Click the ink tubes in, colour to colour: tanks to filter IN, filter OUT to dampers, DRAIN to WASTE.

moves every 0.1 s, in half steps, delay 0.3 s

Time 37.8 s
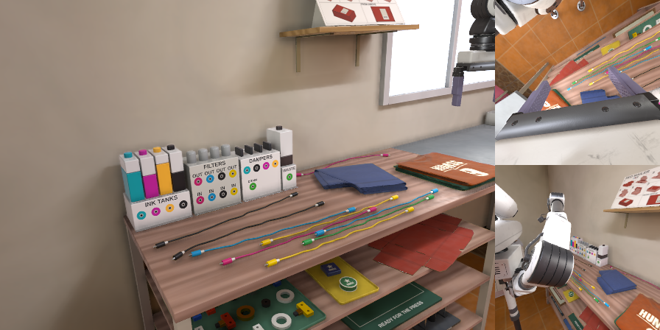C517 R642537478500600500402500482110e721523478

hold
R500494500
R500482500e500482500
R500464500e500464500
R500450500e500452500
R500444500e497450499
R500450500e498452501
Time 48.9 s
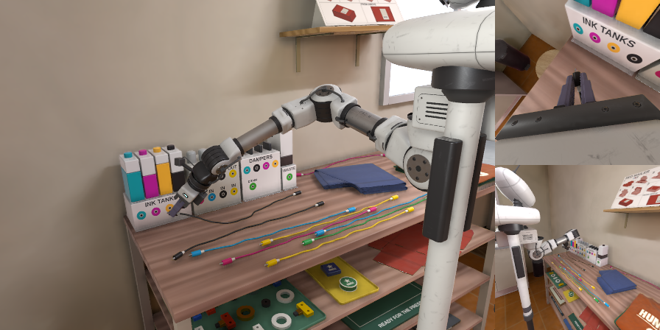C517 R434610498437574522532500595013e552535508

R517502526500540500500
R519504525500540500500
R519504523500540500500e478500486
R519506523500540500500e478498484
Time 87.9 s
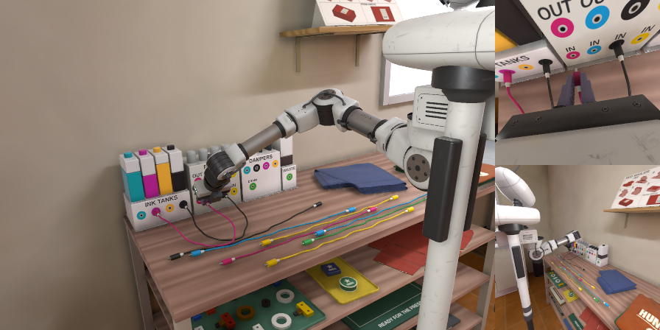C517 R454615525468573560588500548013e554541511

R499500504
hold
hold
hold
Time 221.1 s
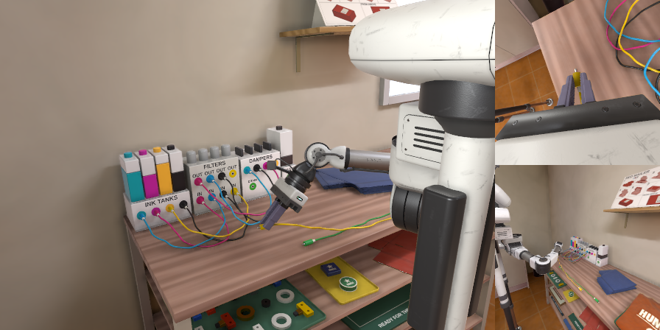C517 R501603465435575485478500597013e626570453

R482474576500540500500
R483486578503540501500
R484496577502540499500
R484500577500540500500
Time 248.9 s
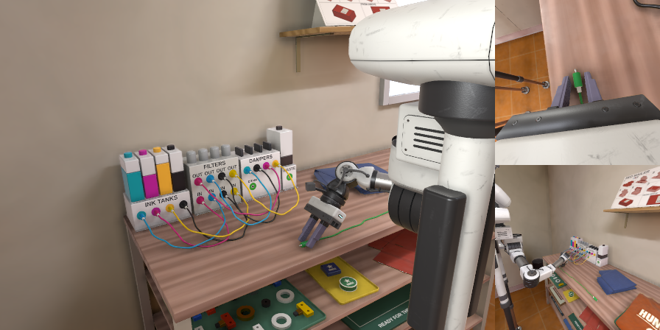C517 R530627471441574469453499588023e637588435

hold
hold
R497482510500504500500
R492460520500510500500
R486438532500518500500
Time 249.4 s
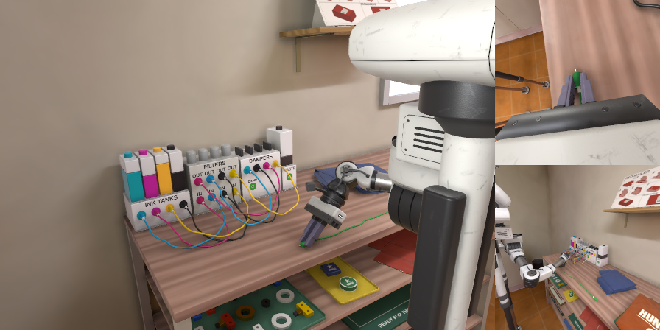C517 R530627471441574469453499588013e637588435

R483424542500524500500
R479412550500528500500
R479406554500530500500
R475410562500534500500
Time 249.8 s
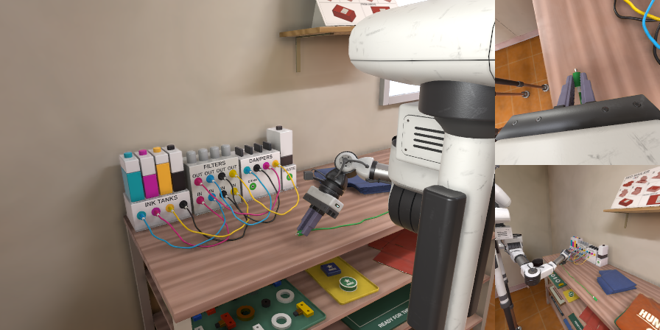C517 R527616477438574476463500593013e637583439

R472420567500538500500
R472440571501540502500
R474458571501540502500
R474478571500540500500
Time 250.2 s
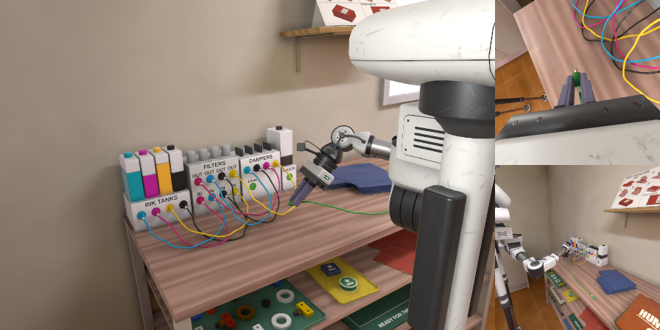C517 R522598489434575491486500599013e634571445

R474488571500540500500
R474496571502540499500
R476500570502540499500
R476500572502540499500
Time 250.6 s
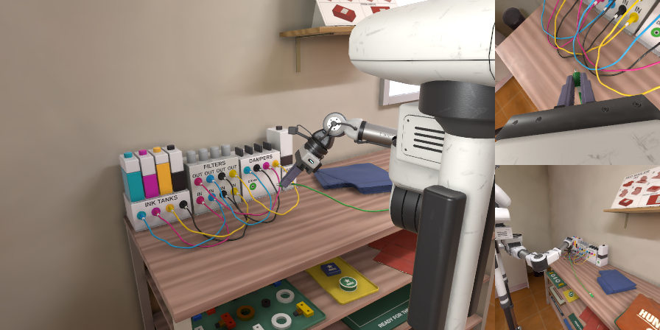C517 R517592503434574509514501599013e630563450

R476500570500540500500
R478500571500540500500
R477502569500540500500
R477500569502540499500
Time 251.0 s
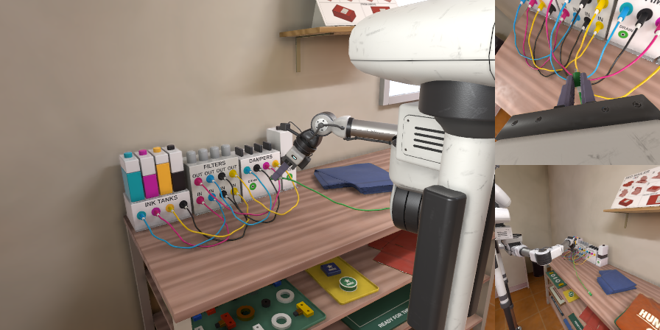C517 R511592518439575527541500591013e624556455

R477498569502540499500
R477494569502540499500
R479492569500540500500
R479492569500542500500
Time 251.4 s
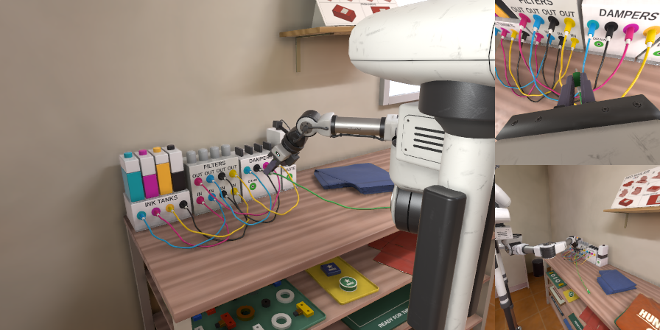C517 R506592532449575543564500577013e615550461

R481498566500540500500
R485522548502530499500
R492546530502518499500
R498560513
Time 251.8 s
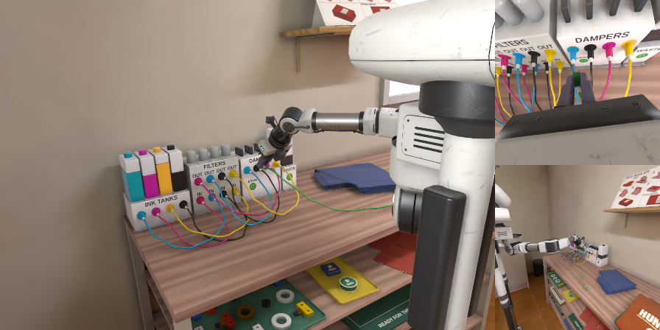C517 R502590546462575555583501556013e601546467

R499558504
R500556500
R498556501
R500558500e493522505
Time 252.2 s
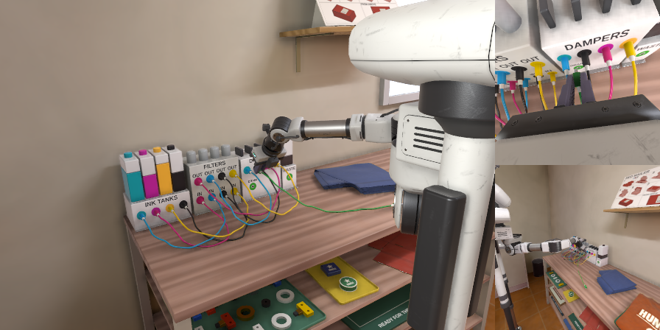C517 R501601550467574558587500549013e597551469

R498558501
R493546511
R489532518
R489516518
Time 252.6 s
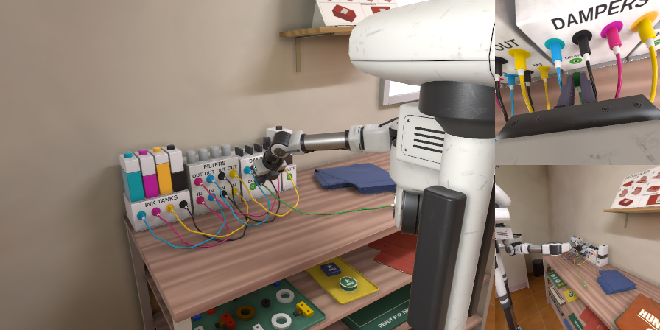C517 R501612550467574558587500549013e597556470

R493506511
R496500506
R497500503
R499500503
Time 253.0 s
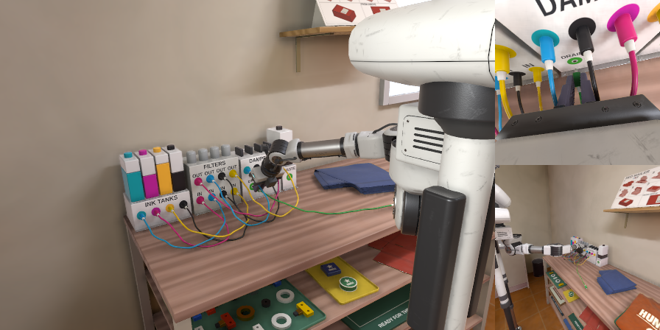C517 R499616554467574558587500549013e593559471

hold
hold
R498500507497500497500
R495498510495500498500
R492498513
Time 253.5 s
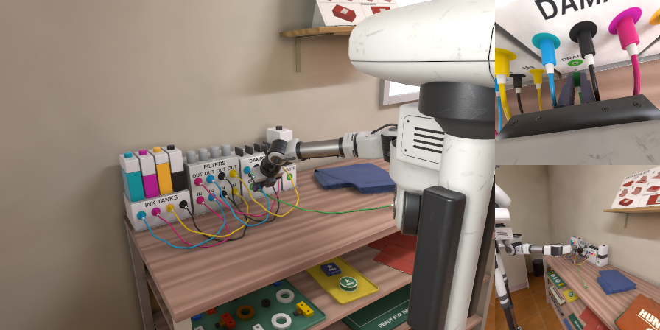C517 R498616554467574558587500549013e593559471

R494500513497502499500
R494500513
R494500513
R492502513
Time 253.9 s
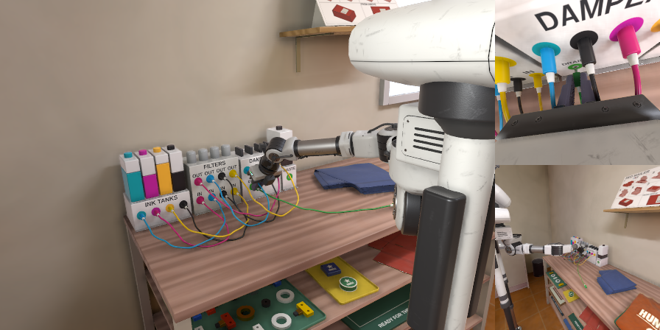C517 R497616556468576556587500549013e589559472

R489502518
R488502521
R487502524
R486504526
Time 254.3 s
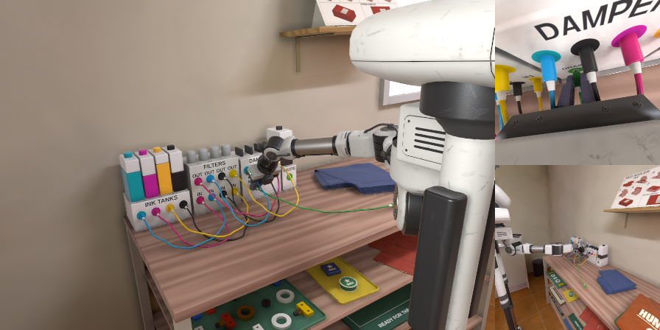C517 R497616558469577556588500548013e587559472

R486504526
hold
R487504524
R491502518
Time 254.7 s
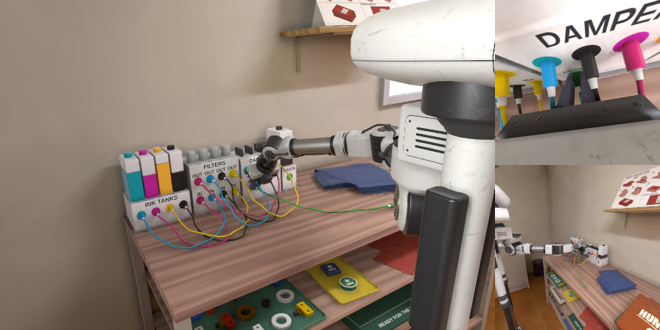C517 R496616559469578555588500548013e585560473

R495502510
R499502503
R501500497
hold
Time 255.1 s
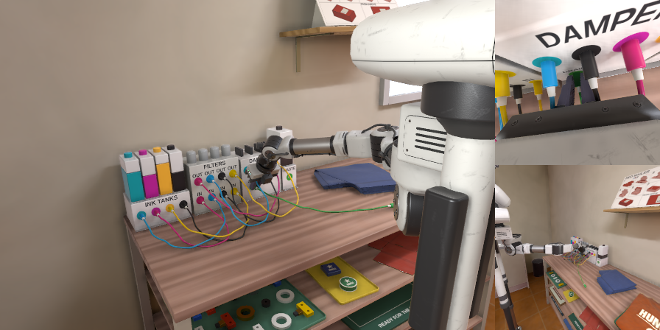C517 R496616559469577555588500548013e586559473

hold
R501500497503500501510
R501500497502500499506
hold
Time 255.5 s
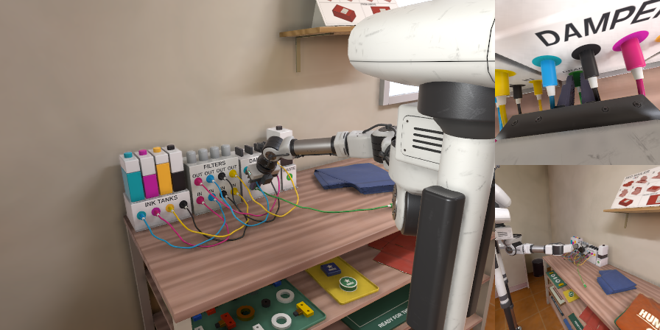C517 R496616559469577556588500548013e587559473

R501500497500500500500
R502500495
R511496482
R518492466
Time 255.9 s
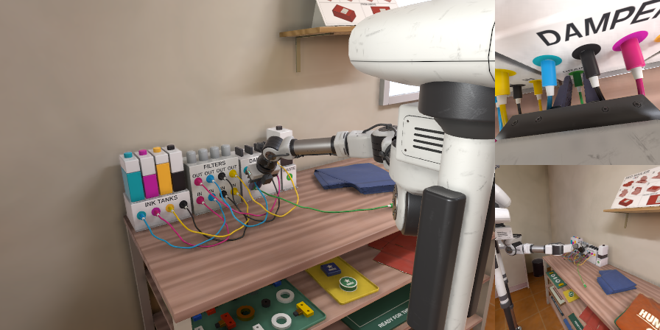C517 R496616558469577556588500548018e587559472

R525486455
R527480455
R520458466
R511436482
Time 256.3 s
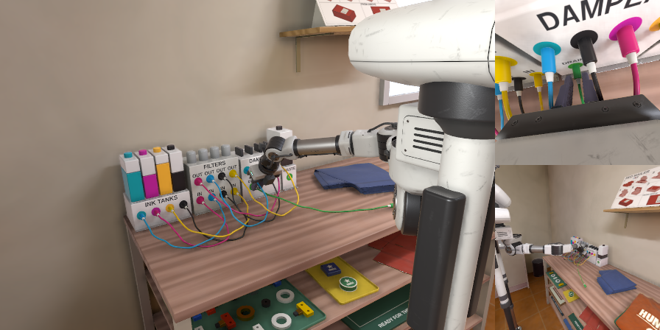C517 R499615553469576556588500548018e593558471

R505422490
R506420494
R519426493500508500500
R537438491500518500508
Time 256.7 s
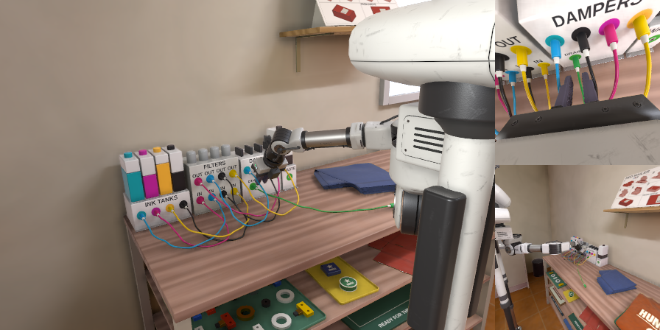C517 R502604548469576557588500548019e598551469

R557462489500530500500e528460482
R570484488500536500500e529468481
R575498489502540499500e529476481
R576500488502540499500e528482482
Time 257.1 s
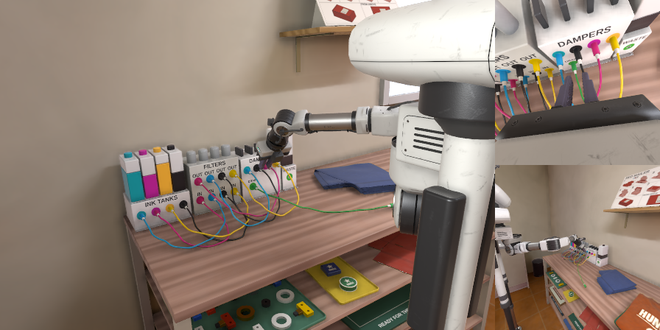C517 R509591546475576560592500538019e602543466

R576500488500540500500e526482483
R578500486500540500500
R576500486500540500500
R578500486502540499500
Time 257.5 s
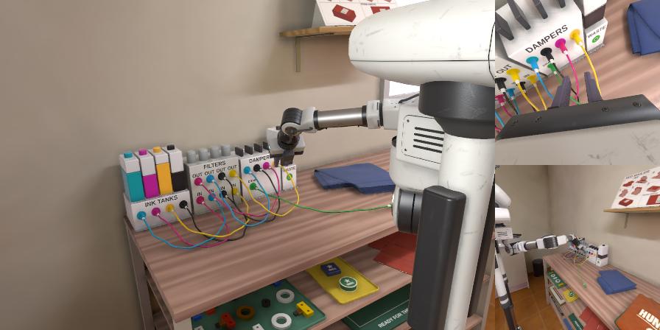C517 R525591543493576565599500511027e608538462

R575498485500540500500
R577500484500540500500
R575500485500540500500
R577500484499542498500
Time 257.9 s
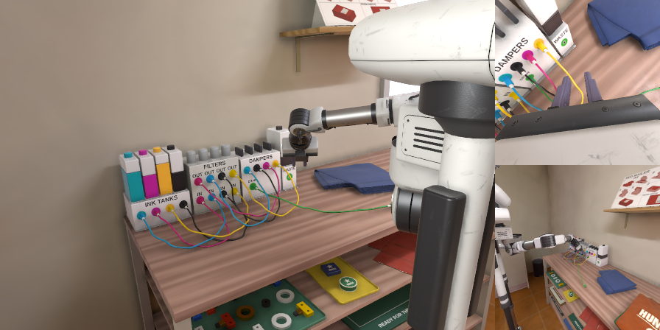C517 R540591540511575565598500483027e613536459

R576500482499542498500
R576500482501540497500
R576500482502540499500
R576500482500540500500
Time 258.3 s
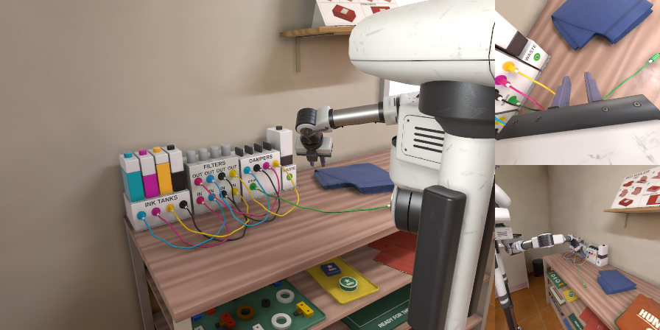C517 R556591537529576559589500455027e616534457

R576504480500540500500
R574510481499540498500
R574518481499540498500
R574526481500540500500
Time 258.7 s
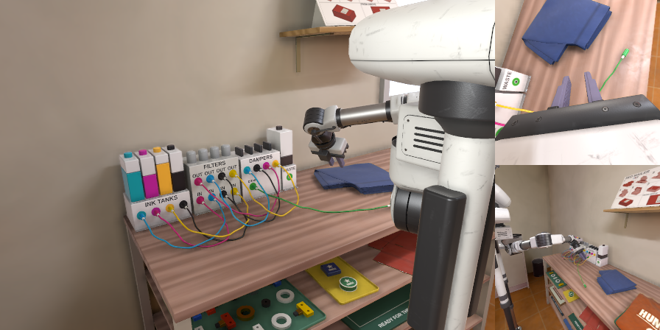C517 R572591533545575549573500432027e619534454

R573538479500540500500
R571550480499540498500
R571564480499540498500
R569572480502538499500
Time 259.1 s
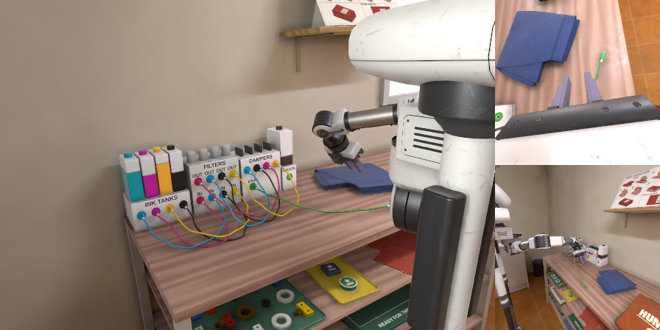C517 R587596529557575534552500414027e622536453

R559568482502532499500
R543554485500524500500
R525532491499514498500
R511516496499508498500
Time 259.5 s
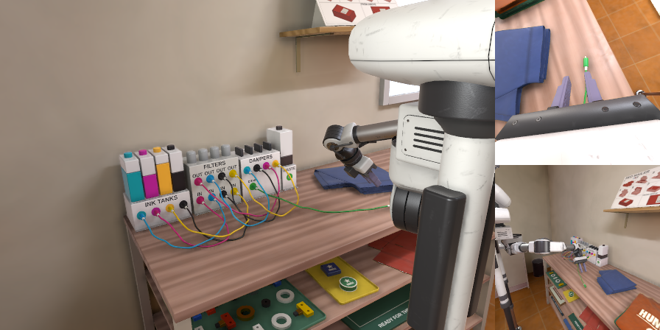C517 R601610525564575518527500404027e625544453

R504506499
hold
R502502499
hold
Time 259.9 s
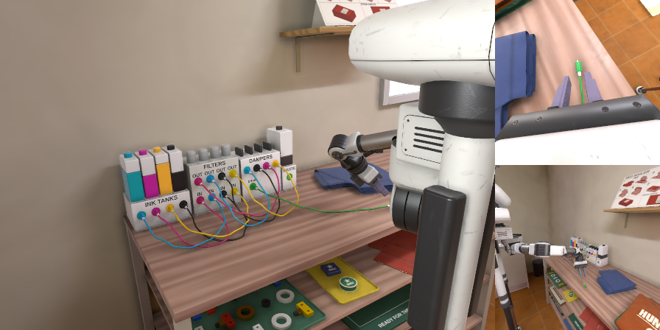C517 R604614524566574513520500402027e625547453

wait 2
R514510504500502500500
R529524505501504502500
R542538506501506502500
R543544508500506500500
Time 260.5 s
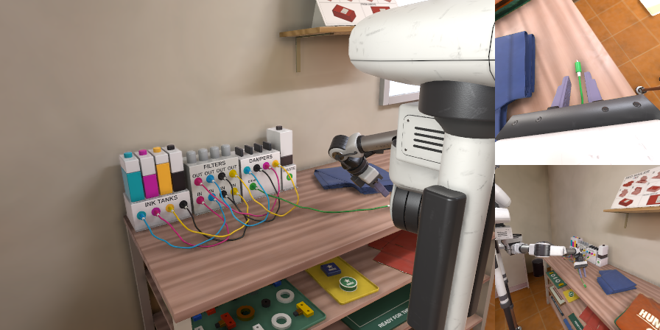C517 R605615524566574513520500402027e626547453

R534544507
R522540503500502500500
R511528501
R506516500
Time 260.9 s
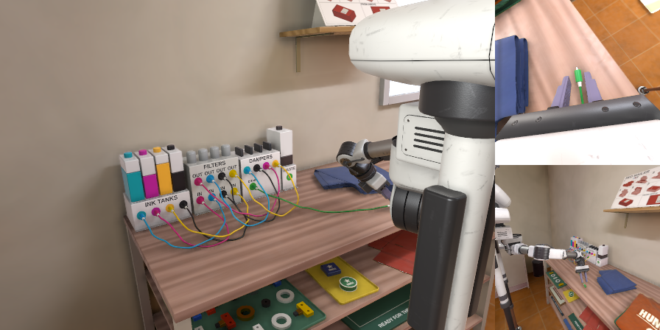C517 R613623526566574511516500401027e627552452

hold
hold
hold
R500502500500500500473
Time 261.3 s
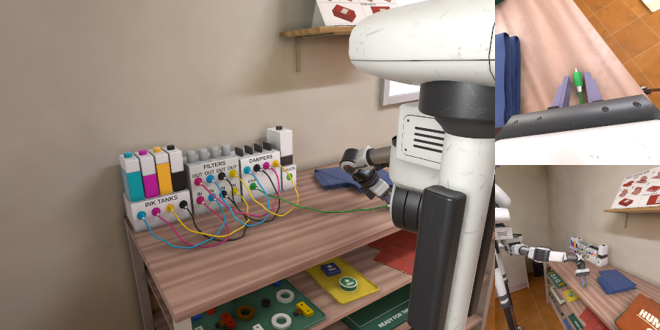C517 R615628526566574510515500401027e628554452

hold
hold
hold
hold
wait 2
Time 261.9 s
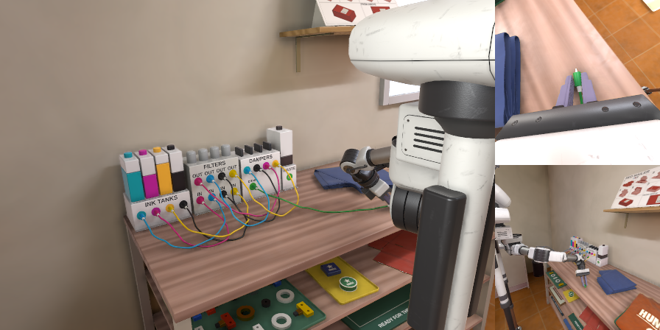C517 R615628526566574511516500401013e628554452

hold
R491482505498494501500
R483460512498486501500
R471436521500478500500
R466422524500472500500
R457410530500468500500
R454406531500464500500
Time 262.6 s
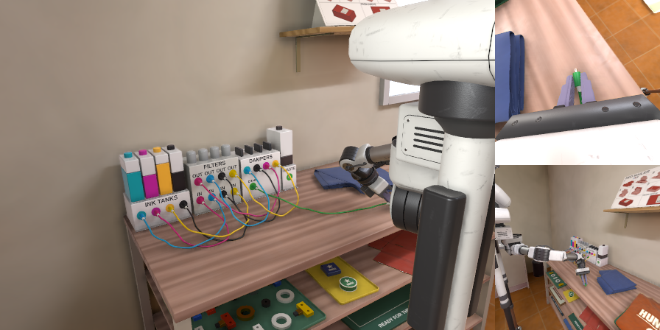C517 R613623528565575514522500402013e627550452

R450412532500460500500
R450424532500460500500
R448442533500460500500
R449458535501460502500
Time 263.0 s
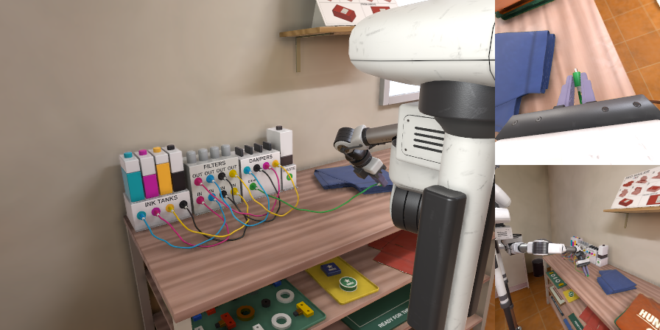C517 R604605533560574529544500410013e626539450

R448474533501460502500
R448482533500462500500
R445492532502462499500
R445498532502460499500
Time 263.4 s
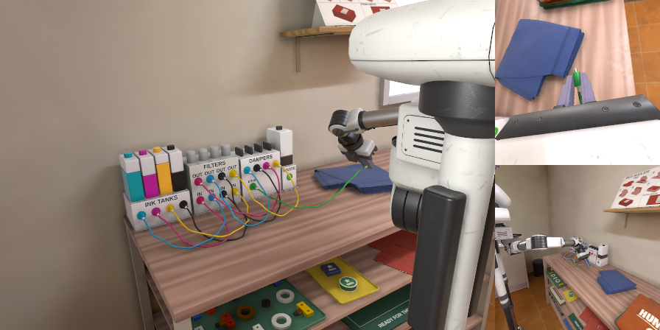C517 R593593540549575545568500426013e626534449

R447502529501460502500
R447500529501460502500
R447500529500460500500
R445502530500460500500
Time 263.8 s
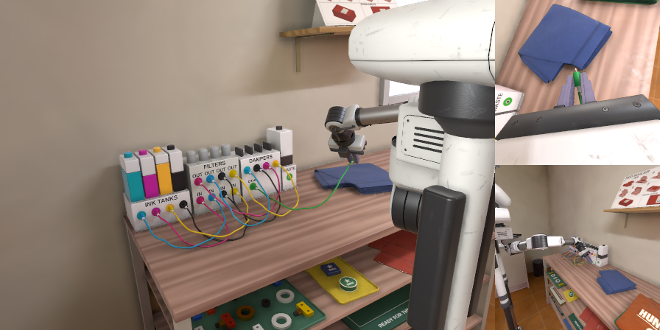C517 R582592546535574557585500448013e625535450

R445502530500460500500
R447500529500460500500
R446500527500460500500
R446504527501462502500
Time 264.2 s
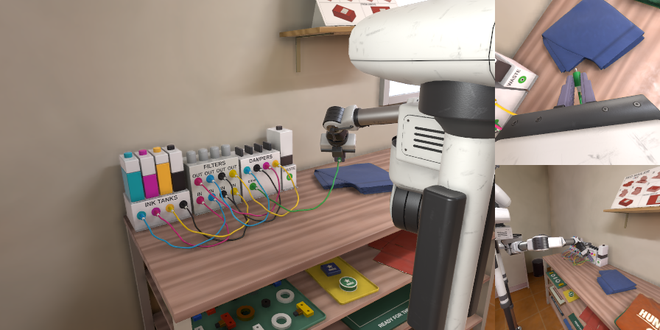C517 R571592552518574564596500473013e624538452

R445514525501462502500
R445524525500460500500
R443538526500460500500
R445548525500460500500
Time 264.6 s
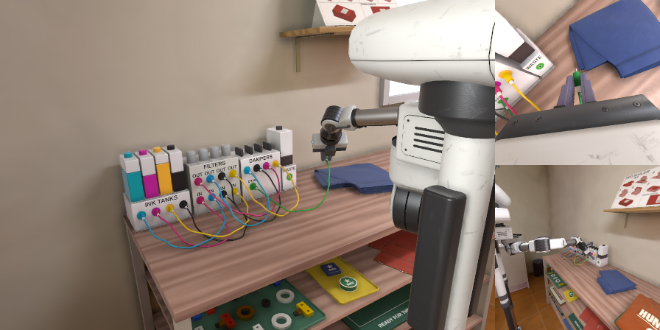C517 R560592558499574567600500501013e622542454

R445562523500460500500
R447568523500462500500
R451568530500470500500
R457560536500478500500
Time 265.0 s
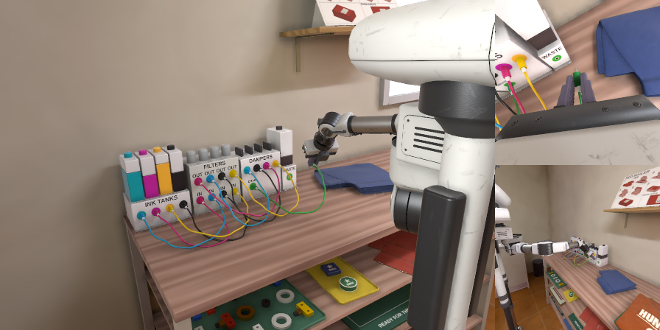C517 R548600563481574564596500529013e619550459

R466544537500488500500
R476528536
R486514526500500500500
R493506515
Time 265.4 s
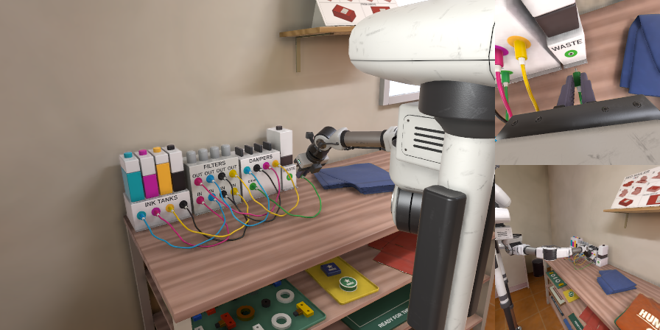C517 R539613570469574559588500547013e610560464

R496500508
hold
hold
R501500502
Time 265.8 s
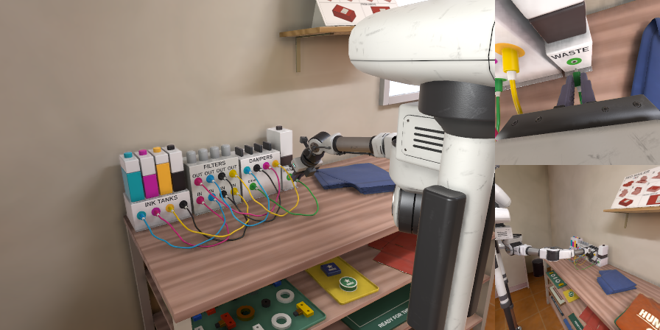C517 R536616575468574559588500547013e606562466

hold
hold
hold
R499498504497496499500
R497498510497494499500
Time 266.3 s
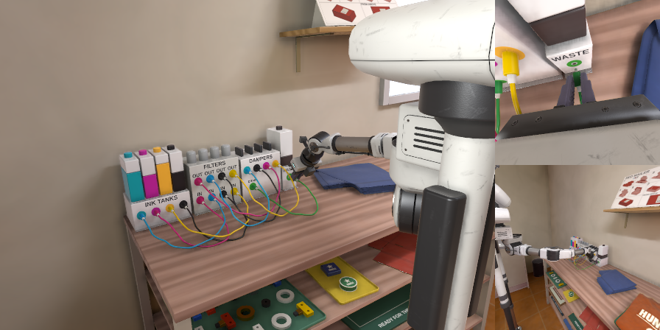C517 R536616575468574559588500547013e605562466

R493498511497494499500
R491500511
R493500511
R495500510
R494500513
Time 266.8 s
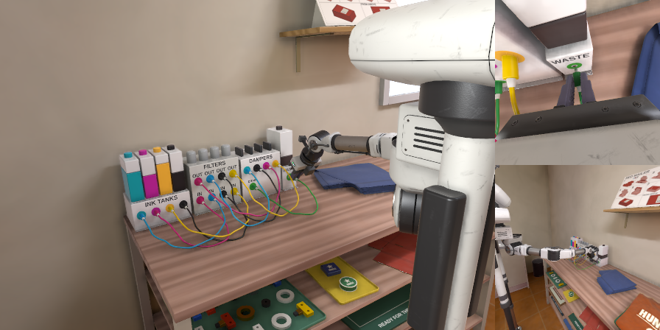C517 R535616577467575557586500550013e602563468

R489500518
R490500520
R489502523
R488502525
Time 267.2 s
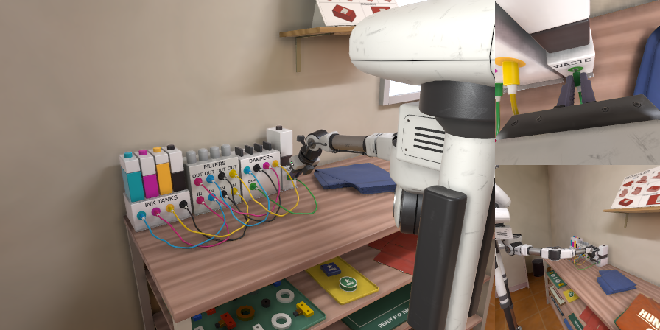C517 R534616578467576556586500551013e599563469

R488502525
hold
hold
R493502517
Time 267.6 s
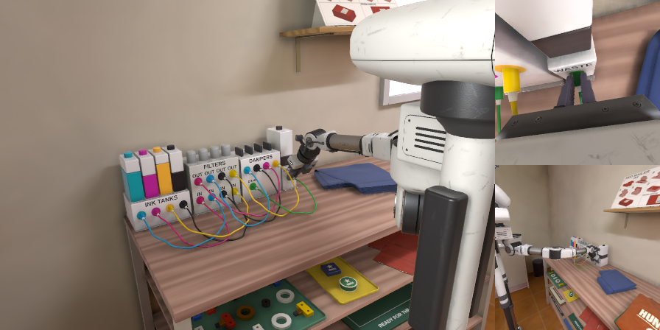C517 R533616579467577555586501551013e597564469

R497500510
R501500502
R503498497
hold
